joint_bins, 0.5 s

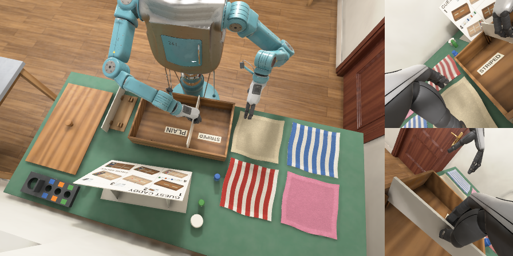R joints 75 8 -77 81 84 -56 -27, 453 119 111, 0 9 -100, -3 100 9, 0, tips 15 39 123, 19 54 125, 5 54 125. L joints -4 51 29 144 55 -95 27, 363 363 180, 0 0 -100, -100 0 0, 96, tips 15 12 123, 21 -106 124, 4 -106 125. Torso joints 293. Base. Camera 862 242 1063, -36 -12 -93, -21 98 -4

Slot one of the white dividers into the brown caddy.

124 127 127 125 126 131 124 0 128 128 128 128 128 128 128 128 128 128 128 128 128 128 128 128 255 128 128 128 128 128 128 128 128 128 128 128 128 128
